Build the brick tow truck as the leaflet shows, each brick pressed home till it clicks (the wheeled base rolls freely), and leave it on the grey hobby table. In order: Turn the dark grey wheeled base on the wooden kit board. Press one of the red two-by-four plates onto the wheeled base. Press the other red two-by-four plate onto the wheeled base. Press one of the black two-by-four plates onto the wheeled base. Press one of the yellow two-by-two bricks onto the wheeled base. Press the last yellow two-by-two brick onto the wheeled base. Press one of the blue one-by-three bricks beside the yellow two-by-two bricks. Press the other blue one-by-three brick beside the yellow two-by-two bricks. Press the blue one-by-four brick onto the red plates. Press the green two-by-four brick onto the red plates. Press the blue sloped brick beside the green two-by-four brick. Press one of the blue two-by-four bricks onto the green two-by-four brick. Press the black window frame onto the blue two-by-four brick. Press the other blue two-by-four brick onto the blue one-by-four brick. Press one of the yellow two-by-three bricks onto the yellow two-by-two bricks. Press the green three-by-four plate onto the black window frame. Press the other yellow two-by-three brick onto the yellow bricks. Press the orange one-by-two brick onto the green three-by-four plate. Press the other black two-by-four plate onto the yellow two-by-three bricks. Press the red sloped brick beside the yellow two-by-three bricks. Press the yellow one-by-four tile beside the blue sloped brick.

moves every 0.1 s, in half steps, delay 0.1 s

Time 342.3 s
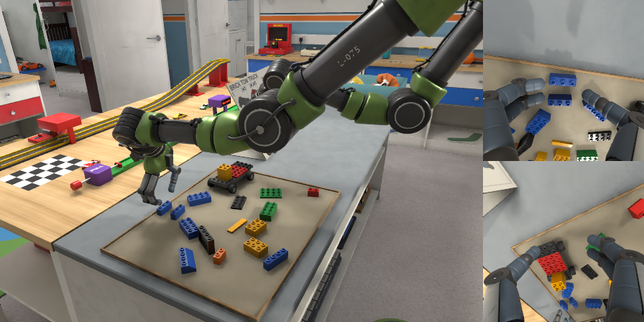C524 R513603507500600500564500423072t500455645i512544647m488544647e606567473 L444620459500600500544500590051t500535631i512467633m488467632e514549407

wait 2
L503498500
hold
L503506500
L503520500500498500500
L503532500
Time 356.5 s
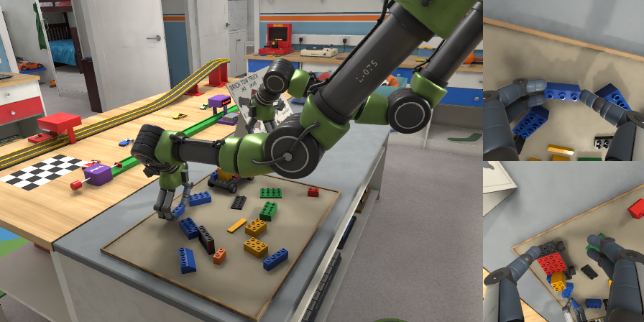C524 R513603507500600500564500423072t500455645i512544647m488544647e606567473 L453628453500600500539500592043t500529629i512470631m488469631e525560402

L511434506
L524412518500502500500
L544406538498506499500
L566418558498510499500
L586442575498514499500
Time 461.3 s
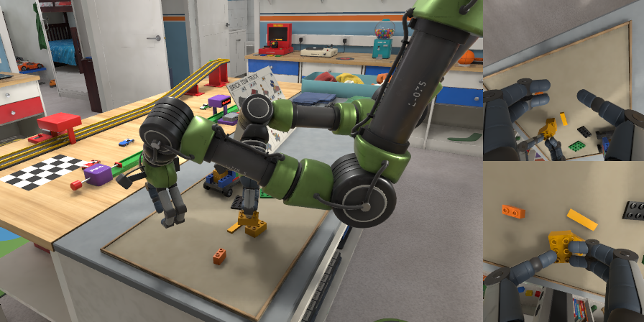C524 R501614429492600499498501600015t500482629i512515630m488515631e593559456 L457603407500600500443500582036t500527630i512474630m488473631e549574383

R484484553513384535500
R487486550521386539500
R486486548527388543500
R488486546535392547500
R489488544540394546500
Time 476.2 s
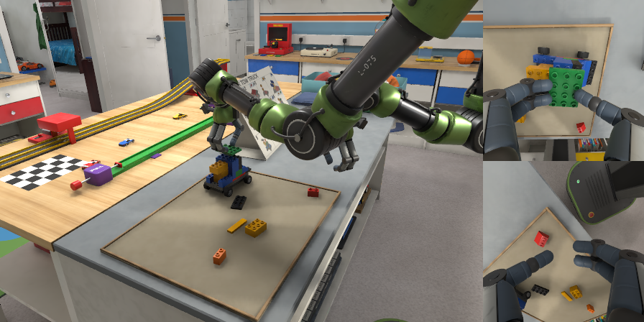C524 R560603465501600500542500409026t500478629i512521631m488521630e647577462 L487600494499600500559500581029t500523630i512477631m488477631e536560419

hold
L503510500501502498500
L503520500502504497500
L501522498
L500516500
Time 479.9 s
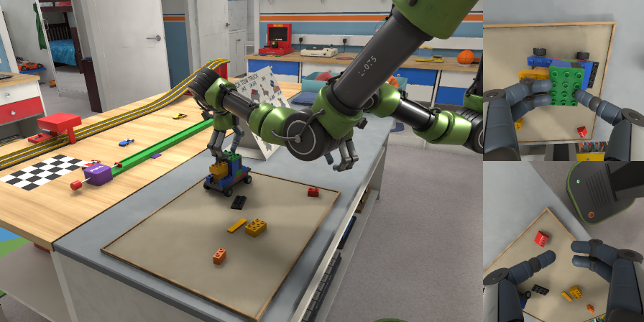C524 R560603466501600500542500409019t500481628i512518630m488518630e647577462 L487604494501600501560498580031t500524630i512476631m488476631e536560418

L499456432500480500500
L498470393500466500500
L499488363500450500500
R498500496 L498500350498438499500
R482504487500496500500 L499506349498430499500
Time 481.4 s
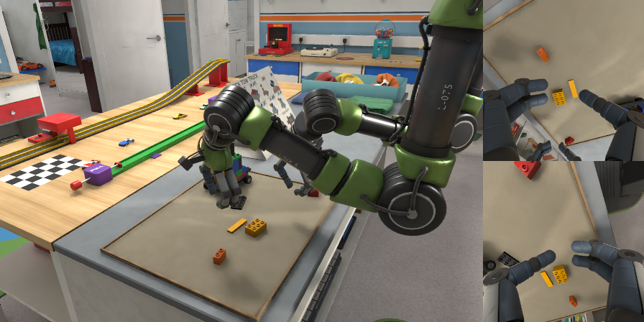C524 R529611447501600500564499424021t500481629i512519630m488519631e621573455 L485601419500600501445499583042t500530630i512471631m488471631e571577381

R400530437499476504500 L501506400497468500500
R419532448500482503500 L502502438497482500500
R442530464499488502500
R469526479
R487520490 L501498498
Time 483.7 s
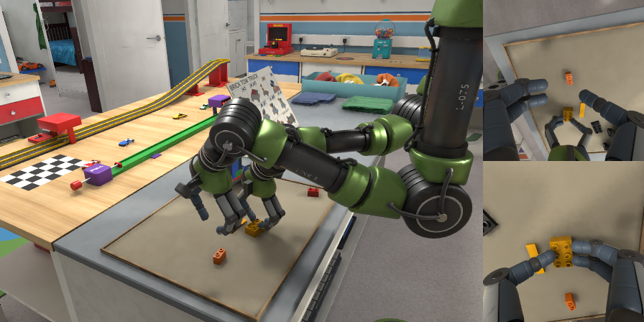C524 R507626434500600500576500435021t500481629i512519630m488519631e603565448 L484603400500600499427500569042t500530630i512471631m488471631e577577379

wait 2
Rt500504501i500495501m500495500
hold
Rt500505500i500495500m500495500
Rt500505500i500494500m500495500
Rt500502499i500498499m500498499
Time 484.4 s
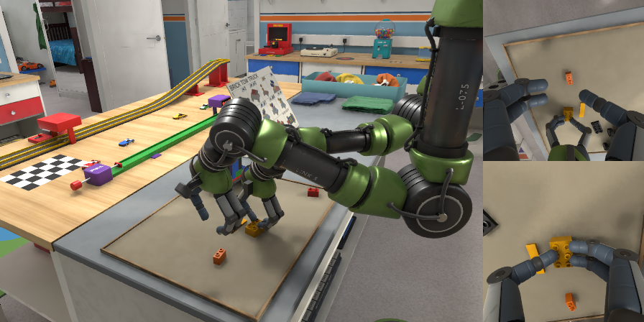C524 R507626435500600500576501435015t500484630i512515631m488515631e603565448 L484603400500600499427500569042t500530630i512471631m488471631e577577379

Rt500504497i500497497m500497497
R503500500i500497497m500497497
R503492500i500497498
R502478501
R499458504
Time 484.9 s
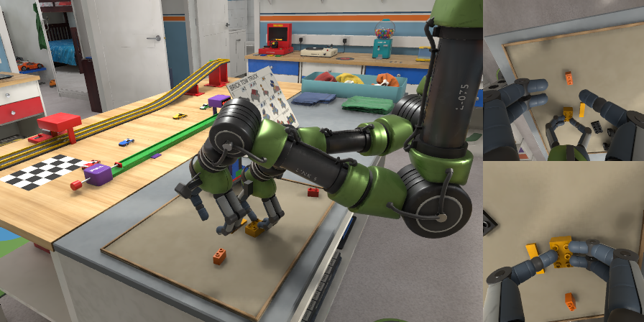C524 R507625434500600500576500435014t500483629i512515631m488515631e603565448 L484603400500600499427500569042t500530630i512471631m488471631e577577379

R490442523500498500500
R471432551m500497499
R455430579498496499500t500503499i500498499
R442436596
R439440604500496500500
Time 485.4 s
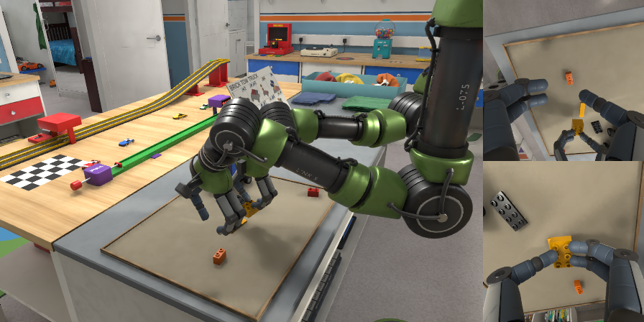C524 R502614443500600500577500436015t500483630i512515631m488515631e601564450 L484603400500600499427500569042t500530630i512471631m488471631e577577379

R436446607500494500500
R438448608
R438448608502494501500
R436448607
R436450607500496503500
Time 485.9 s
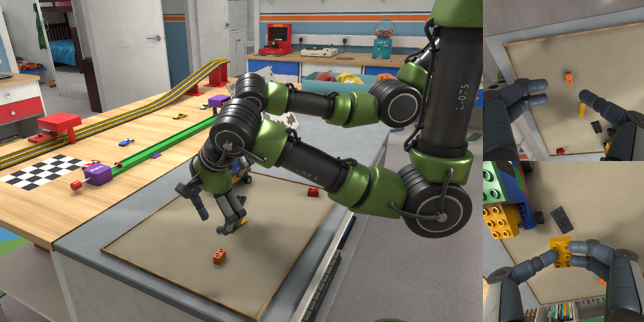C524 R489603464501600500579499439014t500483630i512515631m488515631e590557458 L484603400500600499427500569042t500530630i512471631m488471631e577577379

R442460599499496502500
R455476579
R472492554
R487502528
R497506510
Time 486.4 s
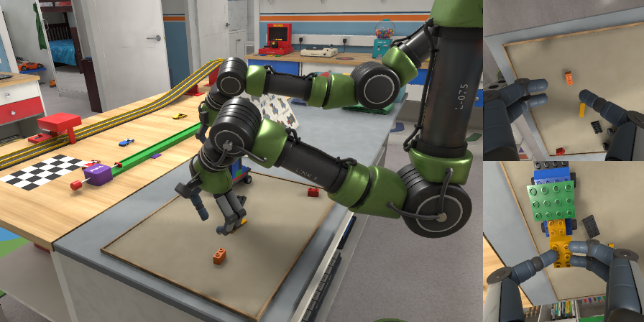C524 R479598481500600499580499440014t500483630i512515631m488515631e580548466 L484603400500600499427500569042t500530630i512471631m488471631e577577379

R500504503502500501500
hold
hold
hold
R506508505503500502500
R510514507506502505500
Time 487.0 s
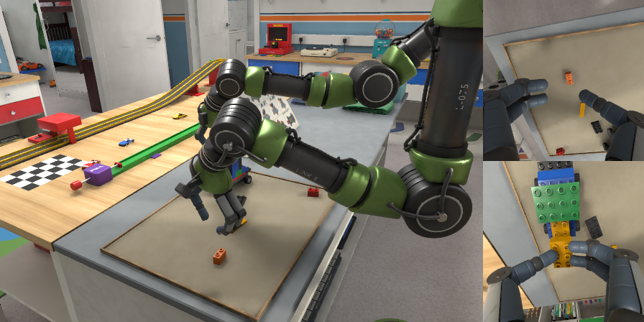C524 R478599482500600500580500440014t500483630i512515631m488515631e579547466 L484603400500600499427500569042t500530630i512471631m488471631e578577379

R510518507
R506512505
R505508504
R505506504
R503506502
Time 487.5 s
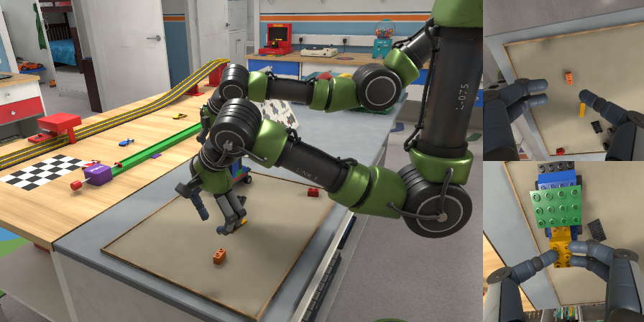C524 R479602483498600503580503440014t500483630i512515631m488515631e581549466 L484603400500600499427500569042t500530630i512471631m488471631e577577379

hold
R503502500
hold
hold
R503504500
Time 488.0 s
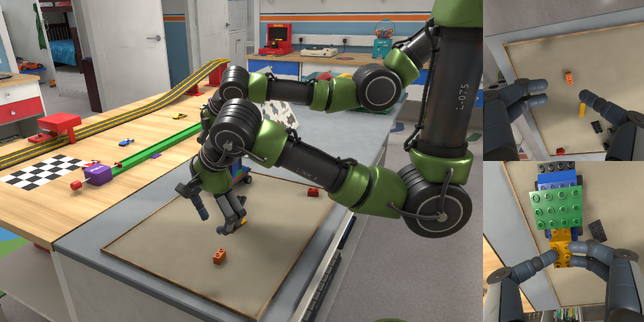C524 R479602483498600503580503440014t500483630i512515631m488515631e581549466 L484603400500600499427500569042t500530630i512471631m488471631e577577379

R504508501t500504498i500498500
R506514499
R507520500
R507524500t500504498
R507526500
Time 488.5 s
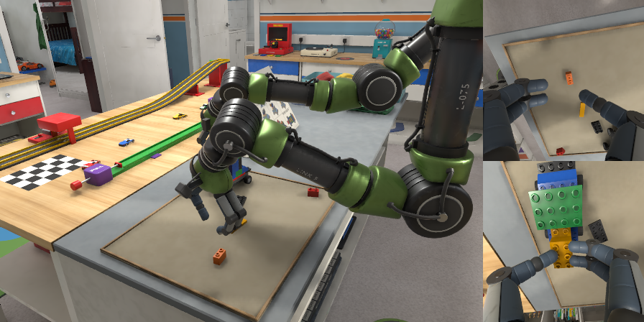C524 R479603483498600503580504440015t500483629i512515631m488515631e581549466 L484602399500600499427500569042t500530630i512471631m488471631e577577379

hold
L502500501
R507516500i500497499
R506508499
R504502501
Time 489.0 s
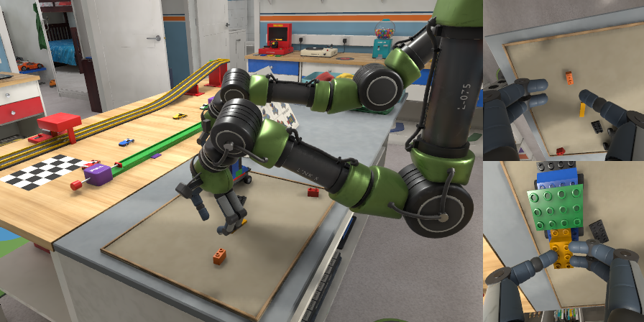C524 R479604483497600503580504440015t500483628i512515630m488515630e581549466 L484603399500600500427500569042t500530630i512471631m488471631e577577379

R504498501
R504496501
hold
hold
Rt500503499
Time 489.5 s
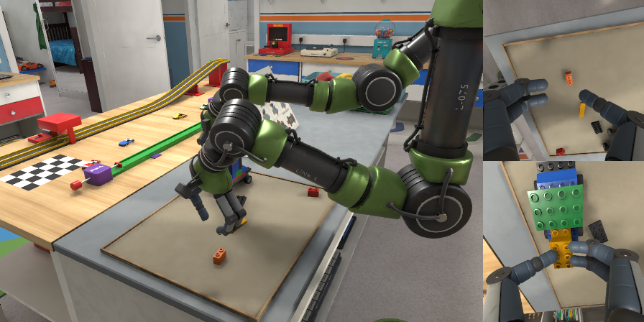C524 R479604483498600503580503440015t500483629i512515631m488515631e581549466 L484603400500600499427500569042t500530630i512471631m488471631e577577379

Ri500498499
hold
Rt500502499i500499499m500499499 L502508504502494501500t500495500i500505500m500505500
R503496500t500500499i500501500m500501500 L502528514502486501500
R503494500t500498500i500502500m500502500 L503554525502470501500t500495500i500505500m500505500
R503490500t500497500i500503500m500503500 L505578536500456500500t500495500i500505500m500505500
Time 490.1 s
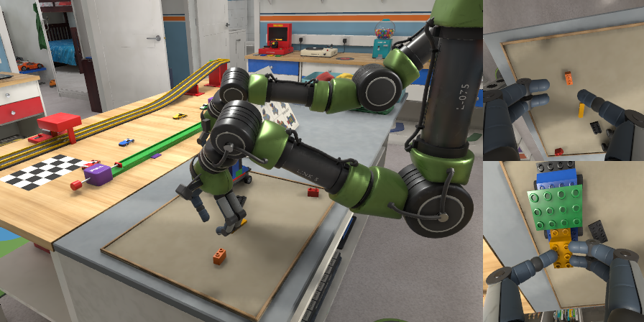C524 R479603483498600503580503440015t500483629i512515630m488515631e581549466 L484604400500600500425500567035t500527630i512474631m488474631e578577379

R507478500t500495500i500505500m500506500 L507584538500452500500t500498499i500502499m500502499
R513462502 L504574531502462501500t500491495i500507497m500507497
R534458511500504500500i500503500m500503500 L504554518500476503500t500497499i500502499m500502499
R565466524499510502500 L504536508t500492497i500506498m500506498
R593486536498516499500 L503520502t500500501i500501501m500501501
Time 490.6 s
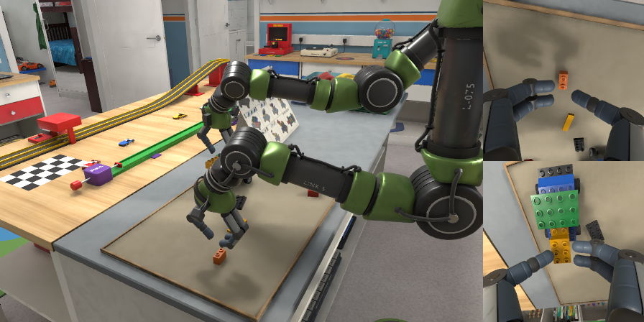C524 R481599484498600503579503439025t500478629i512520630m488521631e582551466 L484619406500600500410500544021t500519627i512481629m488481629e583577378

R611504542498522499500 Lt500503503i500499502m500499502
R616514543497524498500 Lt500505503m500497502
R616520543497526498500 L502498501i500498501
R614520542497524498500
R614520542497524498500
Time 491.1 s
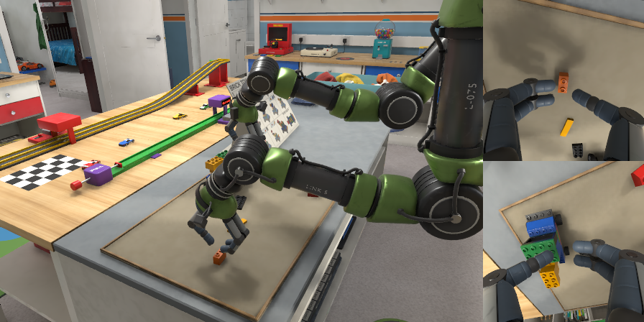C524 R501599491498600501570502429026t500478629i512521630m488521631e598563468 L485622407499600500410499543023t500521629i512481631m488480630e584576377

R605518537498520499500
R590516531498516499500
R563510520
R536506512
R515502507501502498500
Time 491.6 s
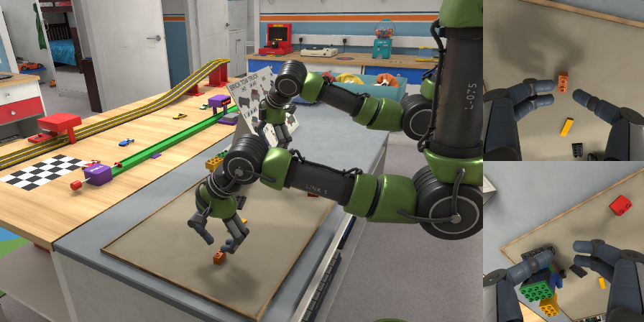C524 R521602498499600500560501420026t500478629i512521630m488521631e614570469 L485621407499600500410499543024t500521629i512480631m488480631e584576377

hold
hold
hold
L503516500501500498500
L504530501
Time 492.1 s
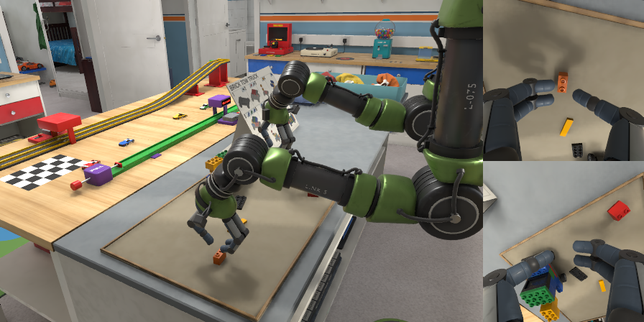C524 R522603499500600500559500420026t500478629i512521630m488521631e615571469 L484622407499600500410499543024t500521629i512480631m488480631e584576377

L503540500
L503536500
L503526500
L503516500
L503508500
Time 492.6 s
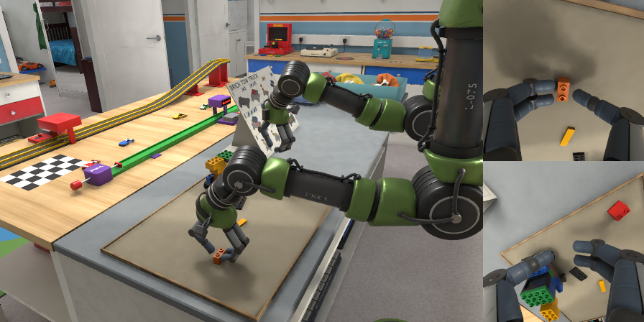C524 R522603499500600500559500420026t500478629i512521630m488521631e615571469 L485628407500600501410500543024t500521629i512480631m488480631e584576377

hold
hold
hold
Lt500496500i500504500m500504500
Lt500495500i500505500m500505500
Lt500495500i500505500m500505500
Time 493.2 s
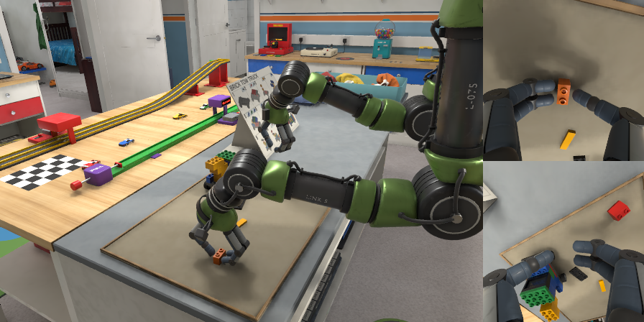C524 R522603499500600500559500420026t500478629i512521630m488521631e615571469 L485629407500600501410500543022t500520629i512481631m488481631e584576377

Lt500495500i500505500m500505500
Lt500495500i500505500m500505500
Lt500499500i500501500m500501500
Lt500498498i500502498m500502498
Lt500496497i500503498m500503498
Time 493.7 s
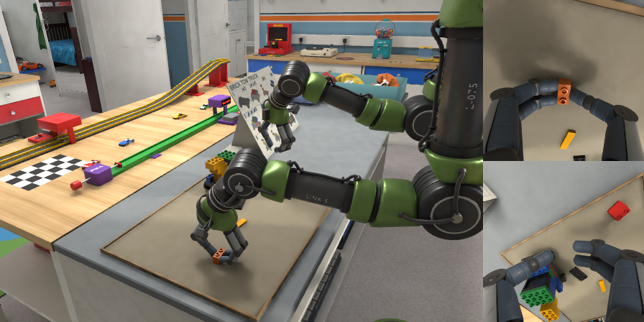C524 R522603499500600500559500420026t500478629i512521630m488521631e615571469 L485629407500600501410500543013t500515630i512486631m488486631e584576377

Li500503498
L500492500
L502484501t500496498i500504498
L502472511500504500500
L504460528500510500500
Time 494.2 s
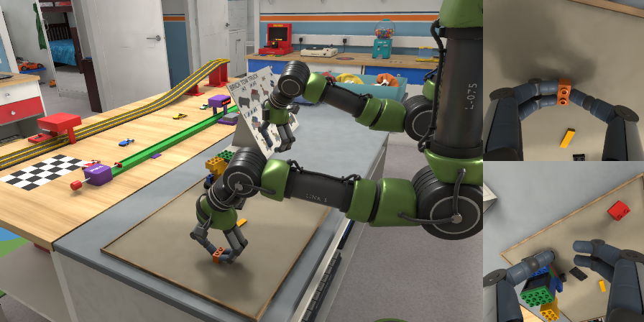C524 R522603499500600500559500420026t500478629i512521630m488521631e615571469 L485628407500600501410500543012t500515629i512486631m488486631e584576377

L504452561500524500500
L504446591500540500500
L504446614500554500500
L507448623500566500500
L506450628500574500500
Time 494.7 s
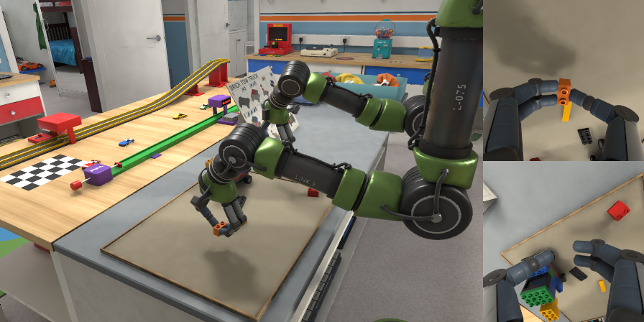C524 R522603499500600500559500420026t500478629i512521630m488521631e615571469 L485619422500600500422500562012t500515629i512486630m488486631e579577378

L506450628500582500500
L506450628500586500500
L506450628501590498500
L506450628503592500500
L506450628503592500500
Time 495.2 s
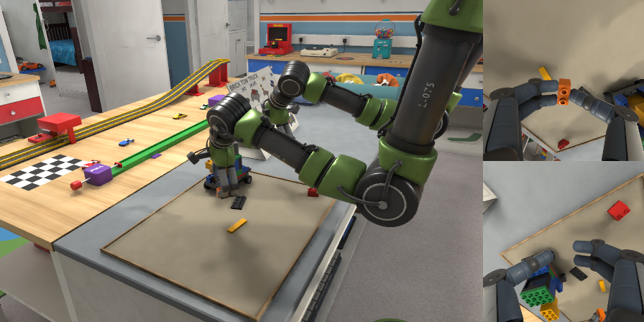C524 R522603499500600500559500420026t500478629i512521630m488521631e615571469 L486609448500600499469501595012t500515629i512486630m488486631e564576386

L506450628503590500500
L506450628501586498500
L506450628501582498500
L506452628500576500500
L506456628500568500500
